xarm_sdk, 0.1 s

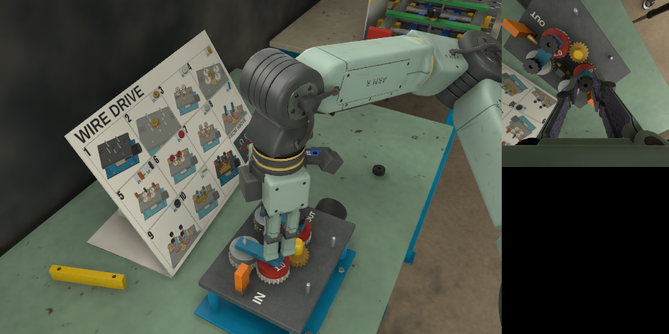R 577 20 982, 0 0 -100, -73 68 0, 23. Base. Camera 401 397 1467, 38 -66 -65, -87 -49 0
arm.set_servo_cartesian([577.1, 19.7, 981.6, 180.0, -0.3, -132.9])
arm.set_gripper_position(166)
base.move(0.0, 0.0, 0.0)

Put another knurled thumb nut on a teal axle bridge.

arm.set_servo_cartesian([578.3, 19.0, 973.6, 180.0, -0.3, -132.9])
arm.set_gripper_position(0)
base.move(0.0, 0.1, 0.0)
